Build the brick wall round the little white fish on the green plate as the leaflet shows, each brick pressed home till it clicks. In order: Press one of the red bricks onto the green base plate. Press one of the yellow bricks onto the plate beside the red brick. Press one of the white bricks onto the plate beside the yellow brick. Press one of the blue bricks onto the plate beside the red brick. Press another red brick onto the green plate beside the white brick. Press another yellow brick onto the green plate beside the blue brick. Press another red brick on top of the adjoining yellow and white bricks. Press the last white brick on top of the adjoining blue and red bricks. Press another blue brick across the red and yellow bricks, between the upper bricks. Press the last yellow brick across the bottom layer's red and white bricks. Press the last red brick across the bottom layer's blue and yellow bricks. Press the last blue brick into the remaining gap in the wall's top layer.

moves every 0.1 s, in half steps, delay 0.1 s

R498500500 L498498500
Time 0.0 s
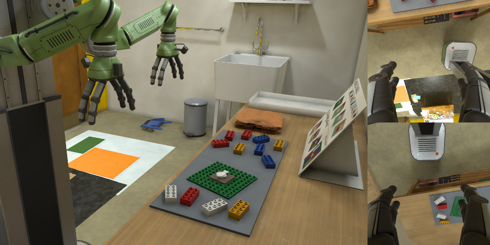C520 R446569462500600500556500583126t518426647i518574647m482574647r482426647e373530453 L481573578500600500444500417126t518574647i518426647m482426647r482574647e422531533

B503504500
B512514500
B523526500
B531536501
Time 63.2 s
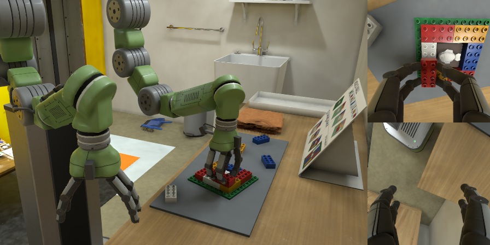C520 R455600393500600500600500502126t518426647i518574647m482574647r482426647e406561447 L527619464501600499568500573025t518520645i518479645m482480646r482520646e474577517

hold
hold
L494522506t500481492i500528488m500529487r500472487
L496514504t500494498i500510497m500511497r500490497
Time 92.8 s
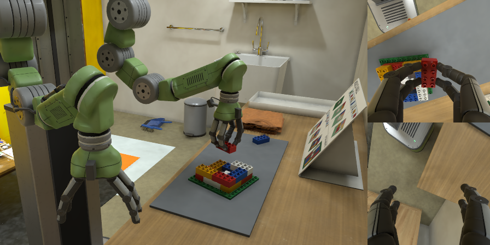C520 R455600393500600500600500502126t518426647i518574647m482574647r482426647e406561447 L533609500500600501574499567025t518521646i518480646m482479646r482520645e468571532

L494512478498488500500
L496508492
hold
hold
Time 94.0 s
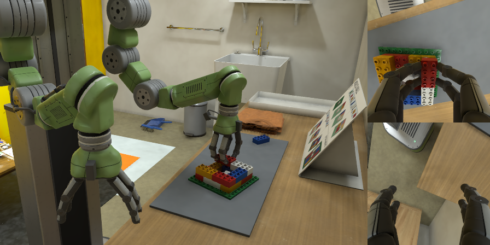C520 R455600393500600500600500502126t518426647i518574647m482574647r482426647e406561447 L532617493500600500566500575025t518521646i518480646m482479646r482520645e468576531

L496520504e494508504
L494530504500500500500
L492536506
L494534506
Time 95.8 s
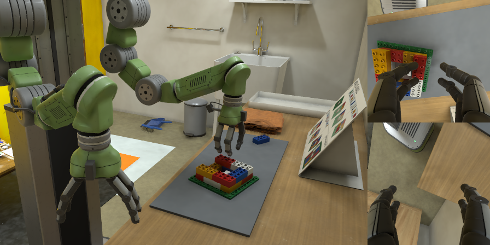C520 R455600393500600500600500502126t518426647i518574647m482574647r482426647e406561447 L537611500500600500553500585044t518530646i518470646m482470646r482529647e471571532

L567498595500448500500m500499500
L567498595502448500500
L567498595502446498500
L565498595502446498500
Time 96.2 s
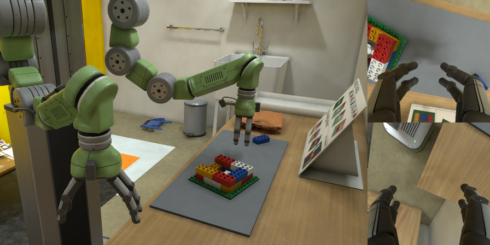C520 R456600393500600500600500502126t518426647i518574647m482574647r482426647e406561447 L551610520499600499518501598045t518531646i518470647m482469646r482531647e480570535

L565500595500448498500
L567500595500448498500
L565504593502448498500
L557512581502452500500
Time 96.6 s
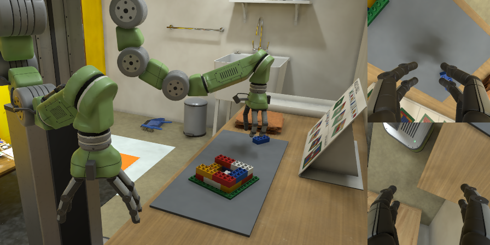C520 R455600393500600500600500502126t518426647i518574647m482574647r482426647e406561447 L565611540500600499480501598045t518531646i518470647m482469646r482531647e491569541

L547522567502460500500
L531528544502470498500
L514528522500480496500
L502518506500490498500
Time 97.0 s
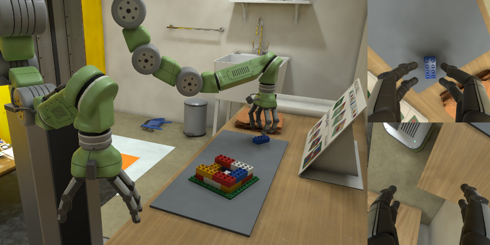C520 R456600393500600500600500502126t518426647i518574647m482574647r482426647e406561447 L576615554499600500453499588045t518531646i518470647m482469646r482531647e501567547

hold
hold
L498498498500500498500
L498498498
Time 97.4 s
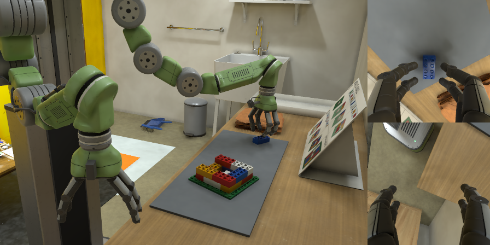C520 R455600393500600500600500502126t518426647i518574647m482574647r482426647e406561447 L576617555499600500449500586045t518531646i518470647m482469646r482531647e501568547

hold
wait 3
L496498498
hold
hold
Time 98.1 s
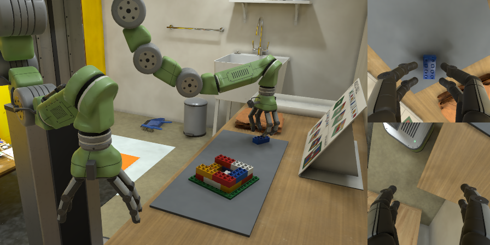C520 R456600393500600500600500502126t518426647i518574647m482574647r482426647e406561447 L576617555500600500448500586045t518531646i518470647m482469646r482531647e500568547

hold
L496516502t500496500i500505500m500505500r500495500
L496532504
L496534504t500496500i500505500m500505500r500495500
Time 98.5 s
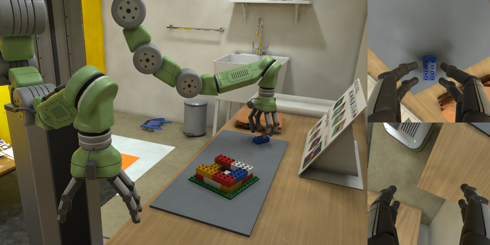C520 R455600393500600500600500502126t518426647i518574647m482574647r482426647e406561447 L576621555500600500448500586039t518528646i518473647m482472646r482528647e500569547

L498524502t500496500i500505500m500505500r500495500
L500512500t500496500i500505500m500505500r500495500
L498504500t500496500i500505500m500505500r500495500
Lt500496500i500505500m500505500r500495500
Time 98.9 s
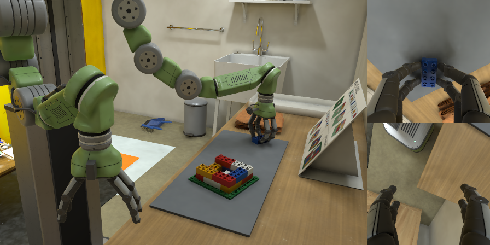C520 R456600393500600500600500502126t518426647i518574647m482574647r482426647e406561447 L576625555500600500449500586030t518524646i518478647m482477647r482523647e500570547

Lt500496499i500506498m500506498r500493498
Lt500486495i500521492m500521492r500479492
L498496500t500477490i500534483m500534483r500466483
L498484500t500474488i500537480m500537480r500462480
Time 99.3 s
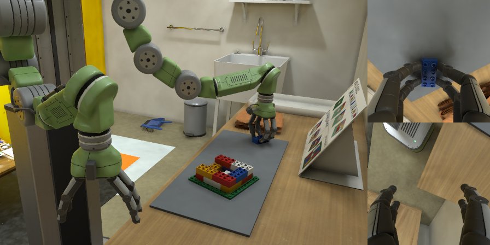C520 R456600393500600500600500502126t518426647i518574647m482574647r482426647e406561447 L576625555500600500449500586026t518522646i518480646m482479646r482521646e500570547

L496470498m500536481r500463480
L490452490502498500500
L478442476502494500500i500536481
L459444452502492498500
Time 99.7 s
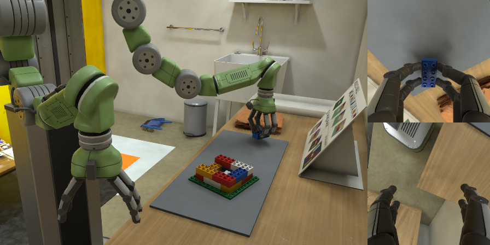C520 R456600393500600500600500502126t518426647i518574647m482574647r482426647e406561447 L575618554500600500448500585025t518521646i518480646m482480646r482521646e499569547

L443458433502492498500
L435472421502492500500
L431482417502490500500
L431490415502490500500
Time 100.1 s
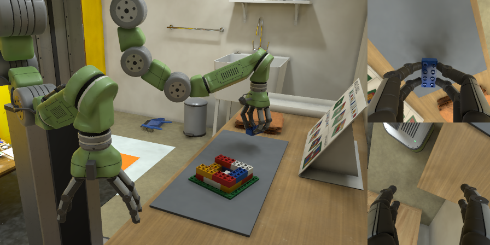C520 R455600393500600500600500502126t518426647i518574647m482574647r482426647e406561447 L564610540502600502443499582025t518521646i518480646m482480646r482521646e491571541

L431494415502490500500
L431498417500490498500
L429500417500490498500
L429500417500490500500
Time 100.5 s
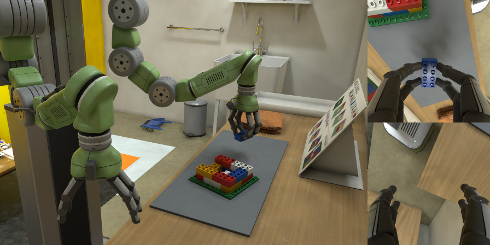C520 R455600393500600500600500502126t518426647i518574647m482574647r482426647e406561447 L550609523504600504437500577025t518521646i518480646m482480646r482521646e479574536

L431500417502490500500
L433500417502490498500
L431500417500490498500
L431500417500490500500
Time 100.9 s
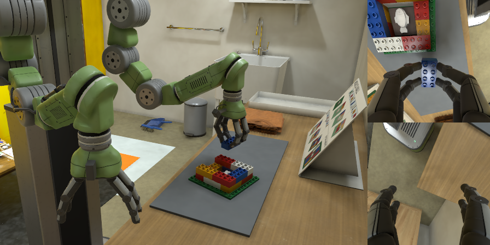C520 R455600393500600500600500502126t518426647i518574647m482574647r482426647e406561447 L536609506505600505431500573025t518521646i518480646m482480646r482521646e470576533

L433500421500490500500
L443504433500492500500
L453506447500494498500
L472510466
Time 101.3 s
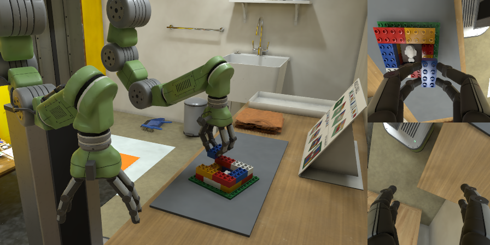C520 R455600393500600500600500502126t518426647i518574647m482574647r482426647e406561447 L524609490506600507427500568025t518521646i518480646m482480646r482521646e464575531

L484512482498498500500
L494508494
hold
hold
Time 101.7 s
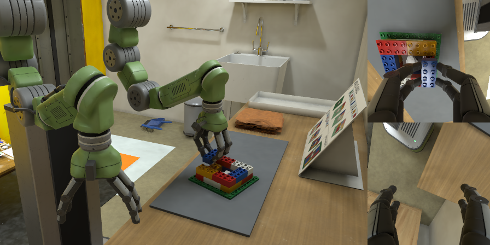C520 R455600393500600500600500502126t518426647i518574647m482574647r482426647e406561447 L521611486506600506426500567025t518521646i518480646m482480646r482521646e463577530

hold
hold
hold
L500500502
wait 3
L500502502500498500500
L500504500
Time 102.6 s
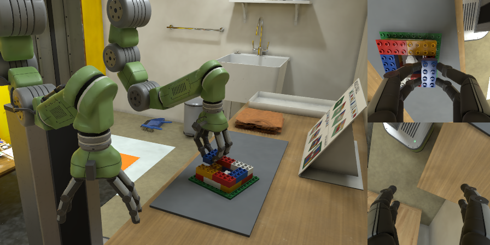C520 R455600393500600500600500502126t518426647i518574647m482574647r482426647e406561447 L521611487506600506426500567025t518521646i518480646m482480646r482521646e463577530

L500506500498498500500
L498506500e500500502
Re500500500 L498508502e496494502
L498506500
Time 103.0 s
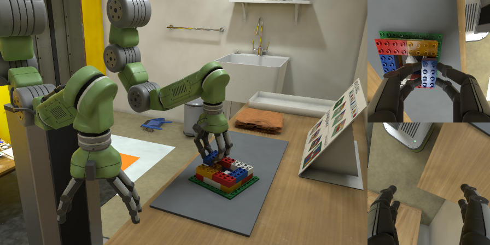C520 R455600393500600500600500502126t518426647i518574647m482574647r482426647e406561447 L521613486505600506425500566025t518521646i518480646m482480646r482521646e463578530

L496504500
L496504500498500502500
L500510502492500508500
L502516504488500510500
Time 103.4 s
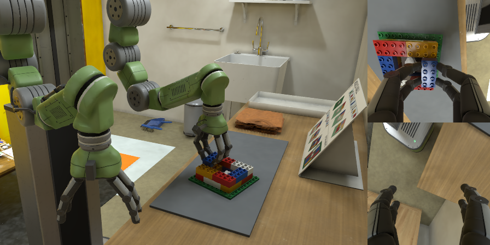C520 R455600393500600500600500502126t518426647i518574647m482574647r482426647e406561447 L521614486505600505425500566025t518521646i518480646m482480646r482521646e463578530

L502516506490500508500
L500516504
L498518502
L496520502
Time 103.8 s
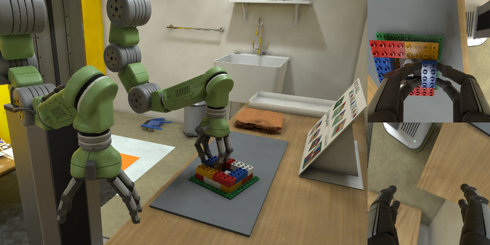C520 R455600393500600500600500502126t518426647i518574647m482574647r482426647e406561447 L521617487499600499425500566025t518521646i518480646m482480646r482521646e463580531

L494528504
L494536506
L494534504
hold
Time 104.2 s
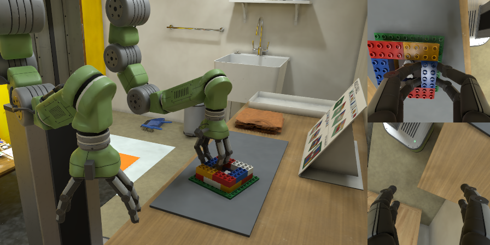C520 R455600393500600500600500502126t518426647i518574647m482574647r482426647e406561447 L521619487501600498425502566025t518521645i518480646m482479645r482520645e463581531

hold
hold
L496522504t500488496i500520493m500520493r500481493
L496512502t500499500i500501500m500501500r500499500
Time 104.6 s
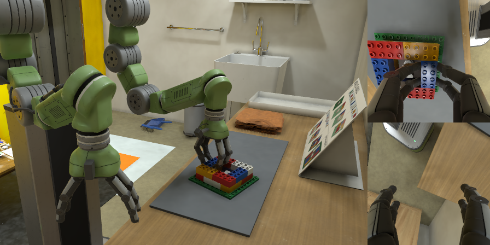C520 R455600393500600500600500502126t518426647i518574647m482574647r482426647e406561447 L521619487501600498425502566025t518521645i518480646m482479645r482520645e463581531

L498506502t500501500i500499500m500499500r500501500
L498498500t500501500i500499500m500499500
L500482500t500502500i500499500m500499500r500501500
L498470500t500502500i500498500m500498500r500501500
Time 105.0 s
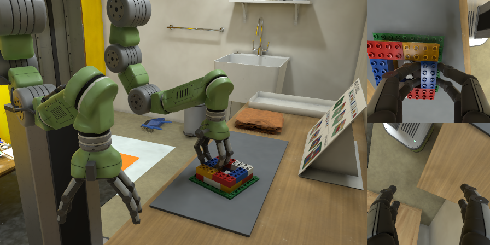C520 R456600393500600500600500502126t518426647i518574647m482574647r482426647e406561447 L521619486499600499425500566030t518523645i518477646m482477646r482523645e463581531

L498456502t500510500i500489500m500490500r500510500
L496448504t500515501i500485501m500485501r500516501
L488440512t500518501i500482500m500482500r500519501
L474436520t500518501i500482500m500482500r500519501
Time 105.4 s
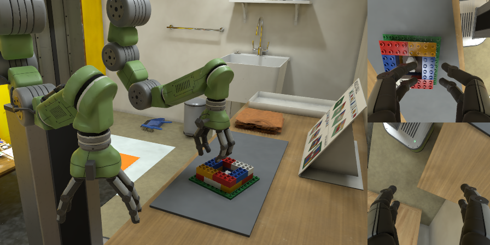C520 R455600393500600500600500502126t518426647i518574647m482574647r482426647e406561447 L521610487500600499425500566054t518536646i518466647m482465647r482534646e464576531

L466438526t500518500i500481500m500482500r500519500
L466446526t500514500i500484500m500485500r500515500
L474462520t500507500
L484478512
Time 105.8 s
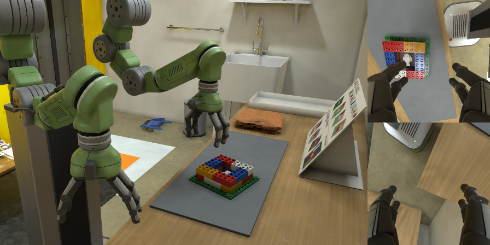C520 R455600393500600500600500502126t518426647i518574647m482574647r482426647e406561447 L515598492500600499425501566097t518557647i518444647m482445647r482555647e458565535

Re500502500 L492492506e490478506
hold
hold
hold
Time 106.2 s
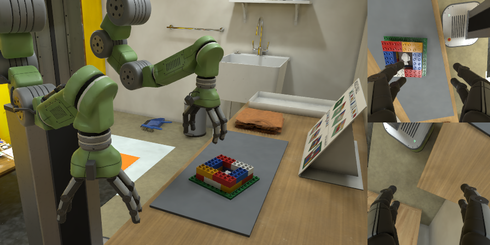C520 R456600393500600500600500502126t518426647i518574647m482574647r482426647e406561447 L513596493500600499425500566100t518558647i518442647m482443647r482557647e456560537

hold
L498498500
hold
hold
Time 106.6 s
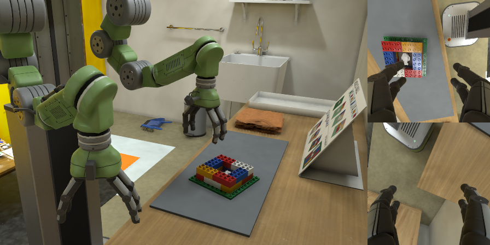C520 R455600393500600500600500502126t518426647i518574647m482574647r482426647e406561447 L513596492500600499425500566100t518558647i518442647m482443647r482557647e456560537

hold
hold
hold
hold
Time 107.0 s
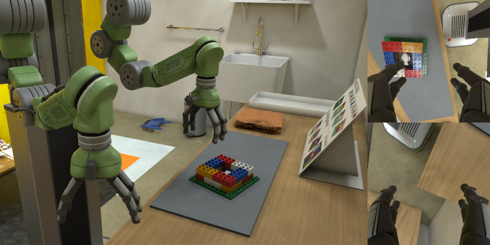C520 R455600393500600500600500502126t518426647i518574647m482574647r482426647e406561447 L513596492500600499425500566100t518558647i518442647m482443647r482557647e456560537

done
